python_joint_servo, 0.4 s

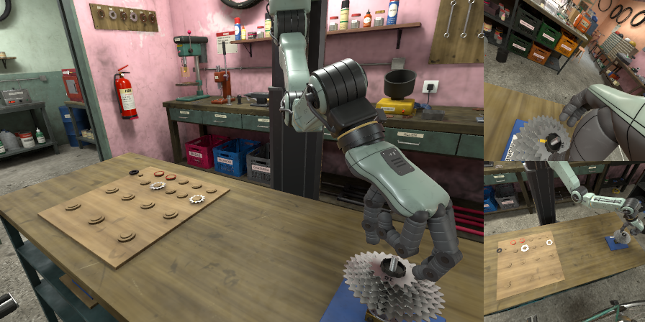R joints -18 49 63 19 -80 -30, 774 315 170, 0 0 -100, 63 78 0, 59, tips 19 17 149, 31 95 150, 9 95 150, -13 49 80. Torso joints 645. Base. Camera 1150 226 450, -86 -36 -37, -36 93 -5
arm.servo_j([-0.317, 0.863, 1.099, 0.337, -1.401, -0.531])
arm.gripper.move(0.059)
arm.move_thumb(0.019, 0.017, 0.149)
arm.move_index(0.031, 0.095, 0.150)
arm.move_middle(0.009, 0.095, 0.150)
arm.move_ring(-0.013, 0.049, 0.080)
torso.move(0.645)
base.move(0.000, 0.000, 0.000)

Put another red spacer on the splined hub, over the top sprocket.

arm.servo_j([-0.318, 0.875, 1.111, 0.335, -1.426, -0.523])
arm.gripper.move(0.060)
arm.move_middle(0.008, 0.095, 0.150)
arm.move_ring(-0.013, 0.049, 0.079)
